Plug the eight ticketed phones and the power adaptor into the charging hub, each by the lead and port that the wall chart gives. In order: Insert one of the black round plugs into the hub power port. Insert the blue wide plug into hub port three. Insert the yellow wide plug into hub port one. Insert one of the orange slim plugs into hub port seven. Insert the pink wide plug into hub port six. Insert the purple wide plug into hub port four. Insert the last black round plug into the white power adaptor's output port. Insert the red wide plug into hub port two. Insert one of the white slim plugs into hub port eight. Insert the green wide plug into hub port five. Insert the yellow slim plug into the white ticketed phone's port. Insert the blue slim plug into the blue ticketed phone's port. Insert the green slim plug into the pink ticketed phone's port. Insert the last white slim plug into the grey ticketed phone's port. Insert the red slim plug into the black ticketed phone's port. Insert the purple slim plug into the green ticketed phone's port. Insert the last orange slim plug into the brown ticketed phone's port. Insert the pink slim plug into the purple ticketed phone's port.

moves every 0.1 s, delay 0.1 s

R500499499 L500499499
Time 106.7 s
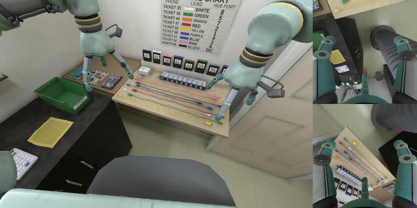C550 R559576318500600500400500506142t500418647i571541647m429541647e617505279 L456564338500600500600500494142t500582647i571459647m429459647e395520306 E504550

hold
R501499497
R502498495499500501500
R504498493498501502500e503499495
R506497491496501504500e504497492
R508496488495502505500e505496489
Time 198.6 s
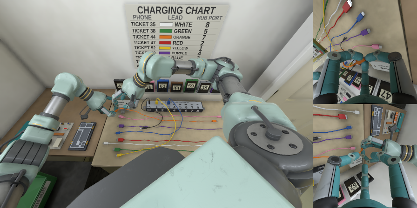C550 R459601337439579501432447551032t500476647i521513646m479512647e563569348 L446625341562578499422562501009t500510631i512494632m488494632e407587271 E467550

R482499498 L507483499500500478500
R487498499 L505487498500500483500
R492498498 L503491498500501490500
hold
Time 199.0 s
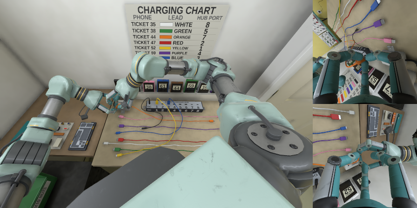C550 R454601337438579500432447551032t500476647i521513646m479512647e558570348 L449620341578563499437578501009t500511632i512493632m488494632e408588271 E467550

L501498498500500499500
hold
hold
R499503502500500494500t500502500i499499500m502499500
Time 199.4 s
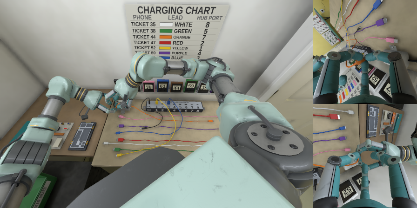C550 R454601337438578500433447551032t500476647i521513646m479512647e557570348 L449620341579562499438579501009t500511632i512494632m488494632e408588271 E467550

R498508506500500489500t500502499i498498499m503498499
R497511509500500485500t500505498i493496497m507496497 Li494501497
R498513509500500485500t500501500i499500500m501499500 L499498498
R498514507500500489500t500503500i497498499m504498499
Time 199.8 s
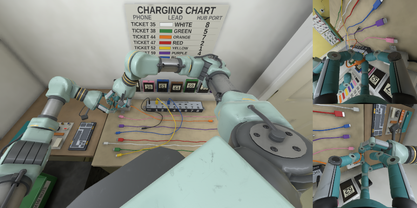C550 R453605340450587500425457551023t500480645i517510645m484509645e551566350 L449620341579562499438579501009t500511632i512494632m488494632e408588271 E467550

R499515504t500500502i501500502m498501502
R498514501t500501500i498499500m502499500
R497511500t500499500i500500501m498501501
R497506499t500499500
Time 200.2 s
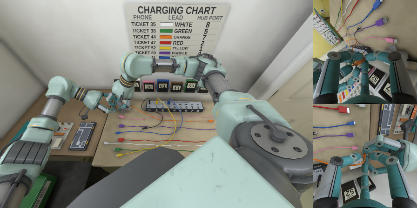C550 R453610341455589500423461551023t500480646i517510646m484509646e548568350 L449620341579562499438579501009t500511632i512493632m488494632e408588271 E467550

hold
R499500498
hold
R500499498
Rt500504500i497498500m503499500
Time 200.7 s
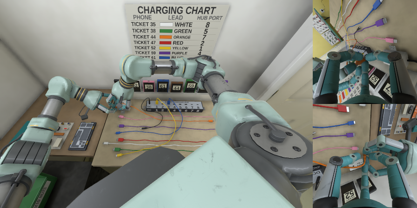C550 R452611341454589500423461551024t500479647i517510646m483510646e548568350 L449620341579562499438579501009t500511632i512493632m488494632e408588271 E467550

Rt500505500i496498500m504498500
Rt500505500i496498500
Rt500505500i496498500m504498500 Lt500501500
Rt500505500i496498500m504498500
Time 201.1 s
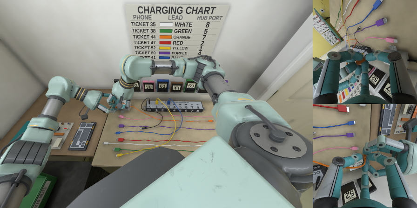C550 R452611341454589500424461551015t500485647i514508646m487508646e548568350 L449620341579562499438579501009t500511632i512494632m488494632e408588271 E467550

Rt500505500i496498500m504498500
Rt500505500i496498500m504497500
Rt500505500i496497500m504497500 Lm505500498
Rt500503500i496497500m504497500 Lt500498499i496502498m504502498
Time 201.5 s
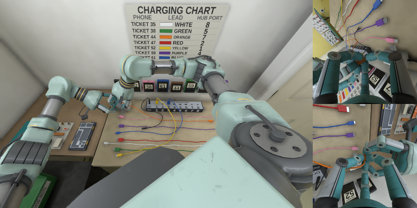C550 R452611341454589500423461551004t500490647i509505647m491505647e548568350 L449620341579562499438579501010t500512632i512494632m488494632e408588271 E467550

Rt500499500i496497500m500499500
Rt500504498i497498498m503498498
Rt500509496i491495494m510494494 Lt500499499i495501497m505501497
Rt500512494i488493492m514493492
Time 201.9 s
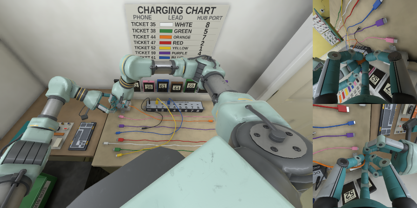C550 R452611341454589500424461551001t500491647i507504647m492505647e548568350 L449620341579562499438579501009t500511631i512494632m488495632e408588271 E467550

hold
hold
Rm512493493
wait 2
Li498501499m503500499
Lt500500501i499500500m501500500
Lt500502500i501499500m499499500
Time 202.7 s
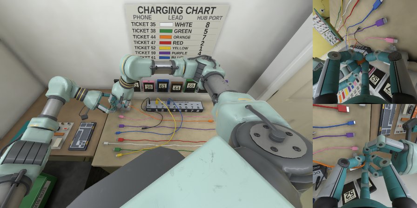C550 R452611341454589500424461551000t500492647i507504646m493504647e548568350 L449620341579562499438579501009t500511631i512494632m488495632e408588271 E467550

Lt500503500i502498500m497498500
Lt500505500i503498500m496498500
Lt500506500i505497500m495497500
Li504497500m497497500
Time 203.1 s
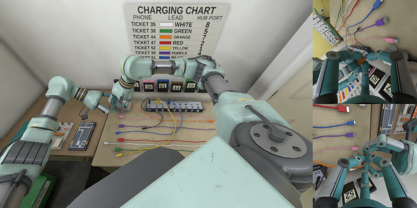C550 R452611341454589500424461551000t500492646i507504646m493504647e548568350 L449620341579562499438579501018t500516632i515492632m484493632e408588271 E467550

Lt500504501i502498500
hold
hold
L499497498
L496495498
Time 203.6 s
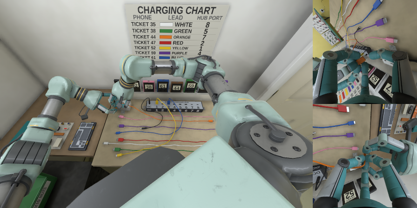C550 R452611341454589500424461551000t500492646i507504646m493504647e548568350 L449619341579562499438579501024t500520633i517490632m483491632e408588271 E467550

R504498499500502500500 L490494498
R511497501499506499500 L483494498
R526494504497513497500 L479496498
R543491508495521494500 L479497498
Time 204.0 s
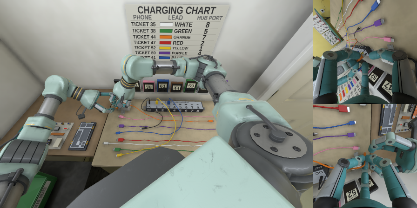C550 R456611342456590502427462556000t500492646i507504646m493504647e551567350 L444618341579562499438579501024t500520633i517490632m483491632e407586271 E467550

R556489510493528493500 L484498498500501501500
R562488512492531492500 L492499498501502503500
R564489512492532492500t500511494i487493491m514492491 L499499500502504507500
R564489513493531492500t500511495i488493492m513492492 L503500501504506512500
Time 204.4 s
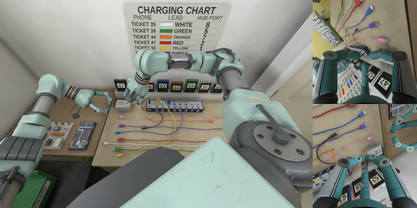C550 R477607347465593508448474582000t500492646i507504646m493504646e567559348 L440618341577564498436577503024t500520633i517490632m483491632e407583272 E467550

R564491512493530492500t500512494i486492491m515491491 L504501502505508516500
R563493513493528493500t500513493i485491490m516491490 L505503502505509518500
R563496512493526493500i484491489m517490489 L505502503505510519500
R563499513494524494500t500512493i485492490m515491490 L505502503505510519500
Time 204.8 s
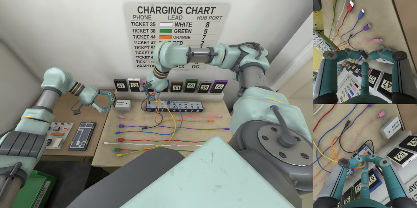C550 R499605352476597510478485596000t500493647i507504646m493505647e583553343 L441620343562578494423562514024t500520633i517490632m483491632e409580275 E467550

R564501513495523494500t500509495i488493493m512493493 L504502503505510519500
R564501513495522494500 L504503502505510519500
R564501513495522494500 L505502502506510519500
R564501513494522494500 L505503502506509518500
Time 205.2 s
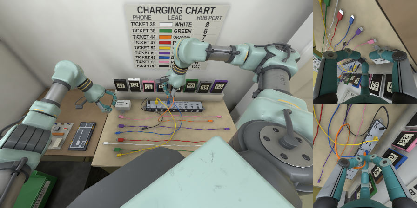C550 R522606357485599509505492600000t500493647i507504647m493505647e598550333 L442622345541591493413541527024t500520633i517490632m483491632e412577278 E467550

R564502513494522494500 L505503503506509518500
R564503513494523494500 L504503503505509518500
R557511512495523494500 L504503503505510519500
R546525509495522494500 L505503502505510519500
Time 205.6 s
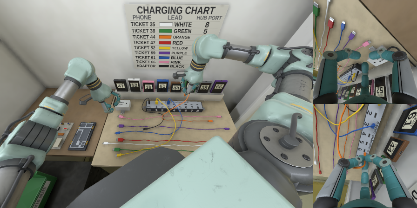C550 R544608362494600504532498595000t500493647i507504647m493505647e609549324 L443624347519598496410520539024t500520633i517490632m483491632e415576280 E467550

R530536506496519494500 L505503502505509517500
R515538502497514495500 L503502501504507514500
R505528500498509497500t500510495i487493492m513492492 L502501500503505509500
R500515499t500512494i486492491m515491491
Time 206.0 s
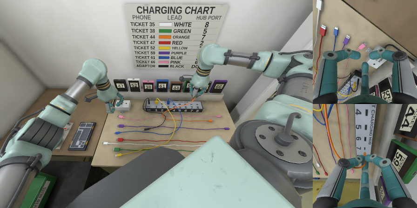C550 R552621364500600500549500587000t500493647i507504647m493505647e609551323 L443625348501600500413501548024t500520633i517490632m483491632e418576282 E467550

Rt500510495i488493493m512493493
R499499498
hold
hold
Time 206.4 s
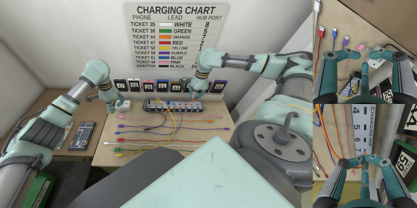C550 R552622364500600500550500586000t500493647i507504647m493505647e609552324 L444625348500600500413500549024t500520633i517490632m483491632e419576282 E467550

hold
hold
L499499498
L499499497
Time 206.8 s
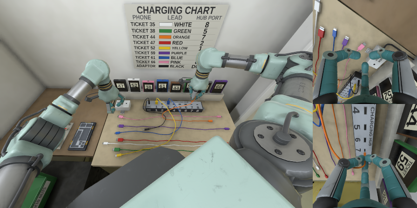C550 R552622364500600500550500586000t500493647i507504647m493505647e609552324 L444625348500600500413500549024t500520633i517490632m483491632e419576282 E467550

hold
hold
hold
R499503498500502497500
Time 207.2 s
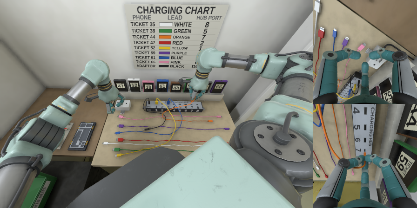C550 R552622364500600500550500587000t500493647i507504647m493505647e609552324 L443625348500600500413500549024t500520633i517490632m483491632e419577282 E467550

R499507498501504495500
R498509498501504494500
R498508499501504494500
R498507498500502496500
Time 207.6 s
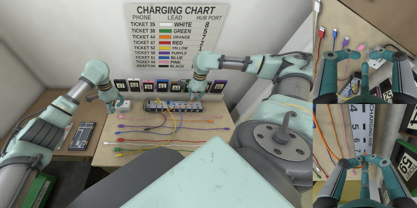C550 R552625364506600500554496584000t500493647i507504647m493505647e606553326 L443625348500600500413500549024t500520633i517490632m483491632e419577282 E467550

R500506498
R500505498
R500504499
R500504499
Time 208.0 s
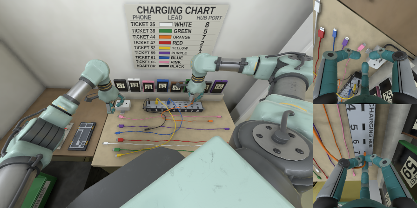C550 R552628364508600500554495584000t500493647i507504647m493505647e605554327 L443625348500600500413500549024t500520633i517490632m483491632e419577282 E467550

R500505498i487493492m513492492
R499506498t500512494i486492491m515491491
R499507498t500513493i484491489m516490489
R500508499m517490489
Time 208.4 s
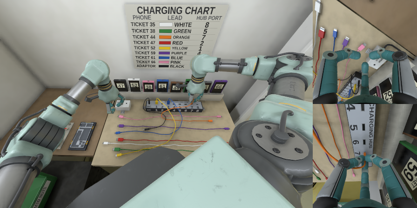C550 R552629365508600501554495584000t500493647i507504647m493505647e605554328 L444625348500600500413500549024t500520633i517490632m483491632e419577282 E467550

R500508498
R500507498
R500505498
hold
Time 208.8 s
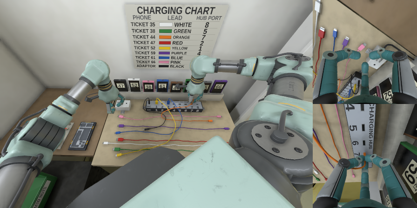C550 R552630365508600501554495584000t500493647i507504646m493504646e605554328 L444625348500600500413500549024t500520633i517490632m483491632e419577283 E467550

hold
R500502498t500511494i486492491m514491491 L500502499t500501500i501499500m499499500
R500500498t500501497i495498496m505497496 L501505499
R500499498t500490499i507504499m493503499 L501509499
R500498498t500487500i510506500m489506500 L501511498
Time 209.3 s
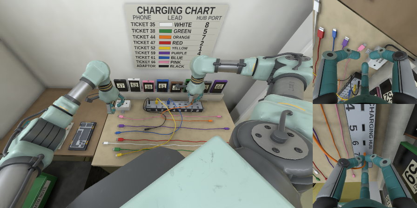C550 R552630364509600500554495584002t500490646i508504645m492505645e605554327 L444627348500600500413500549026t500521633i518489632m482490632e419578282 E467550

R500492498t500487501i512507501m488507501 L501513497
R499482497t500493501i507505501m493505501 L501513497
R499464494501497502500i503502501m497502501 L501513497
R498450490502492503500t500501500 L502512498
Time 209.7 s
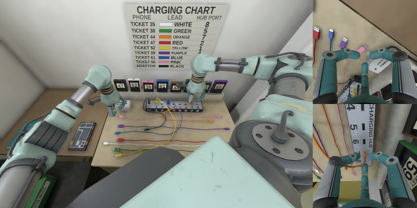C550 R552625364508600500554495584026t500478647i518511646m482511646e606553326 L444632348500600500413500549026t500521633i518489633m482490632e420580281 E467550

R491445486505485506500t500501500m500499500 L502513498
R481451481507478508500 L502513498
R469464480508474509500 L501513498
R460477480508471510500m501500500 L501513498
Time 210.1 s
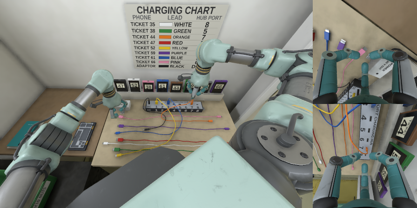C550 R546608359498600509534493594026t500479647i518511647m481510646e610549322 L445637348500600500413500549026t500521633i518489633m482490632e422583281 E467550

R455486482508471510500 L501512498500500500500
R454489482509471511500 L501511498
R454490482509471511500 L500512498
R454490481509471511500 L500515498
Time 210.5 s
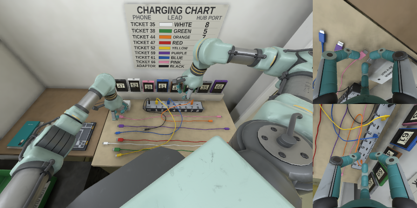C550 R530604353482597515501484599025t500479646i518511647m482510647e608549324 L445642348500600500413500549026t500521633i518489633m482490632e424585280 E467550

R454491481509471511500 L500514498
R454493481509471511500 L500511498
R453495482509471511500
R452497482509470511500e483506515 L500501498
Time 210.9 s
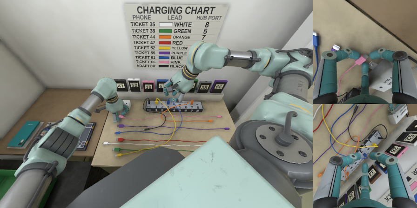C550 R513602347464592516469472591025t500479646i518511647m482510646e604551328 L445647348500600500413500549026t500521632i518489632m482490632e425587280 E467550

R452498482509470511500e480505516
R452499482509471511500e480508516 Lm500500501
R452499482508471511500
R453499482508472511500
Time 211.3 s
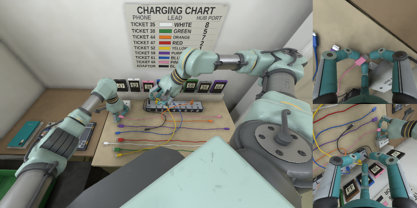C550 R496602341448585509444458571025t500479646i518511647m482510647e597554334 L445647348500600500413500549026t500521632i518489632m482490632e425587280 E467550

R460499485507476509500
R469499488506481507500
R482498493504489505500
hold
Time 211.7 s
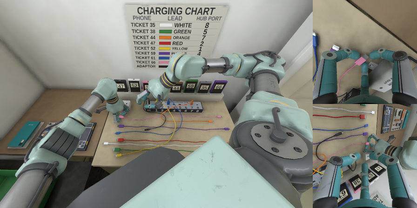C550 R484602337439579501433447552025t500479646i518511647m482510647e590558338 L445647348500600500413500549025t500521632i518489632m482490632e425587280 E467550

hold
R500499498500500500500
Li499500500m499500501
Lt500496500i497502500m503502500
Lt500495500i496502500m504502500
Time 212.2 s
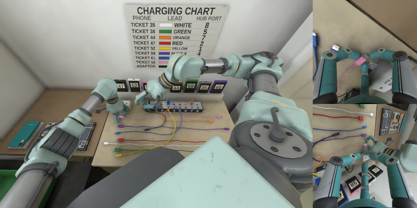C550 R484602337438578501433447552025t500479646i518511647m482510646e590558338 L445647348500600500413500549025t500521632i518489632m483490632e425587280 E467550

Li496502500m504503500
Lt500496500i496502500m504502500
Lt500500499i498501499m501501499
L500498498t500499498i496503497m504502497
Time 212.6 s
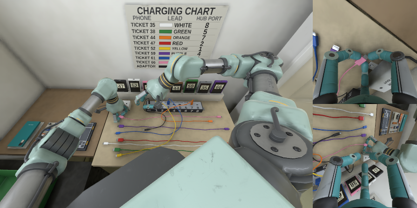C550 R484602337438579501433447552025t500479646i518511647m482510646e590558338 L445647348500600500413500549018t500516633i515491633m485492633e425587280 E467550

Lt500499498
L500498498
Li496501498
hold
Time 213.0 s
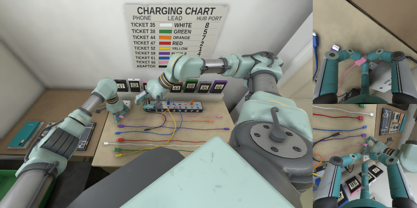C550 R484602337438579501433447552025t500479646i518511647m482510646e590558338 L445647348500600500413500549017t500516631i515492632m486492632e425587280 E467550

Lm504501498
hold
R499498498t500496500i503502500m497502500
R496498498 L499495498
R493498498t500497500 L500491498
R489498498 L500484497500499498500
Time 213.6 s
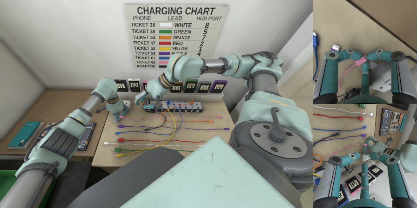C550 R483602337438578501433447552031t500476647i520512647m480512646e589558339 L445647348500600500413500549017t500516631i515492632m486492632e425587280 E467550

R486498498 L502478497499497496500
R484498498 L503474495497494490500i495500498
R484498498 L506474494495491484500
R484498499 L506476492494490480500
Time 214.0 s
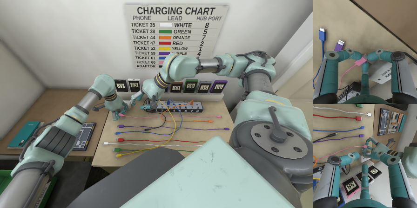C550 R479601336438579501433447552032t500476647i521512647m479512647e584559342 L446640347507600498411507545017t500516631i515492632m485492632e422584280 E467550

R484497498 L507478492494489478500
R484497498 L507480492494489478500i495501497
R484497498 L507481492494489478500t500500501m505501497
R484498498501500500500 L508482492494489478500
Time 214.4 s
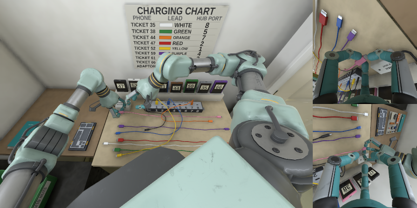C550 R473601336438579501433447552032t500476647i521512647m479512647e578560344 L450633345533594494411533532017t500516631i515492632m485492632e418583279 E467550

R484498498 L507482492494489479500
R484498498 L507482492494488479500
R484497499 L507481492495488479500
R484497499 L508482492495489478500
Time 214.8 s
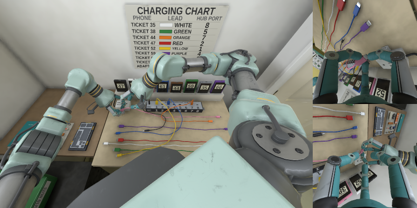C550 R468601336438579501433447551032t500476647i521512647m479512647e572560346 L453626343557582494419557517017t500516632i515492632m485493632e414586275 E467550

R485497498 L507483491495490479500
R487498498 L506485493495491482500
R490498498 L505488494496493486500m505500498
L504492496498496491500
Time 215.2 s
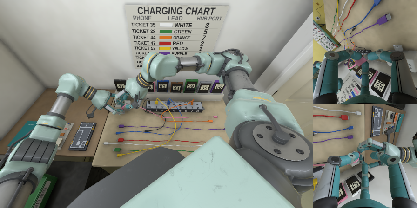C550 R463600337438579501433447551032t500476647i521512647m479512647e568561348 L456621341575566498434575503017t500516632i515492632m486493632e411590272 E467550

hold
L500498497
hold
Lm505500497
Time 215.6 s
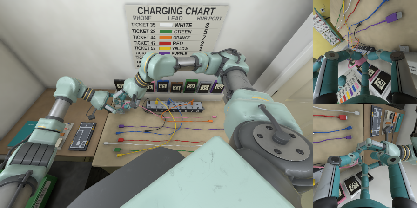C550 R462600337438579501433446551032t500476647i521512647m479512647e567561348 L457619341579562499438579501017t500516632i515492632m485492632e411591271 E467550

R499500499499500499500t500504500i497498500m503498500
R499504504494501495500t500503499i495497498m504497498
R499509510489503491500t500503500i497498500m502498500
R499512515485504489500t500504499i495497498m505497498
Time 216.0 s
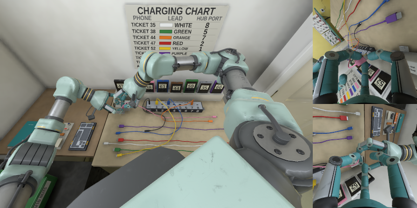C550 R462602338442581497431453555025t500479646i518510646m482510646e565560349 L457619341579562499438579501017t500516632i515492632m485492632e411591271 E467550

R499514514485504489500t500501501i500500501m500500501
R499514509489502493500t500503499i496498499m504498499
R499515503495501496500t500499501i502501501m498501501
R498514499
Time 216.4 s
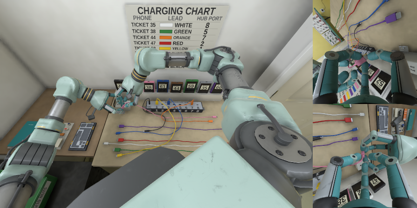C550 R462608342450586487429469563020t500481646i516509646m484509646e562560349 L457619341579562499438579501017t500516632i515492632m485492632e411591271 E467550

R496511497
Rt500499500
hold
R499499499 Lm505500498
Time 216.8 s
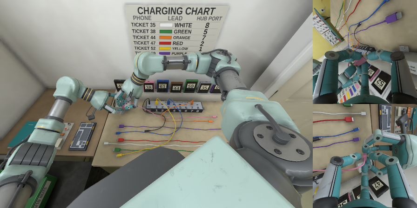C550 R461611342450586487429469563024t500480647i518510646m482509646e560562349 L457619341579562499438579501017t500516632i515492632m485492632e411591271 E467550

hold
Rm500501501
Rt500504500i497498500m503499501
Rt500505500i496498500m504499500
Rt500505500i496498500m505498500
